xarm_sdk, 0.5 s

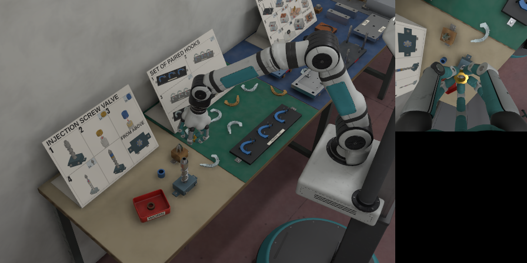R 583 201 210, 12 4 -99, -75 65 -7, 24, tips 0 -20 146, 20 -7 146, 12 17 146, -12 16 146, -20 -6 145. Base. Camera -34 1264 1512, 34 -61 -72, -87 -49 0
arm.set_servo_cartesian([583.4, 200.5, 210.4, -176.1, 6.3, -130.5])
arm.set_gripper_position(131)
arm.move_thumb(0.0, -19.9, 145.9)
arm.move_index(19.5, -6.5, 145.8)
arm.move_middle(11.8, 16.5, 145.8)
arm.move_ring(-12.2, 16.2, 146.0)
arm.move_little(-19.5, -6.3, 145.3)
base.move(0.0, 0.0, 0.0)

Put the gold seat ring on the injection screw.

arm.set_servo_cartesian([576.7, 276.7, 191.4, -180.1, -0.3, -121.7])
arm.set_gripper_position(52)
arm.move_thumb(0.0, -14.5, 143.4)
arm.move_index(12.1, -3.5, 142.4)
arm.move_middle(8.3, 10.0, 142.3)
arm.move_ring(-7.7, 8.7, 142.5)
arm.move_little(-15.1, -3.8, 143.8)
base.move(0.0, 0.1, 0.0)
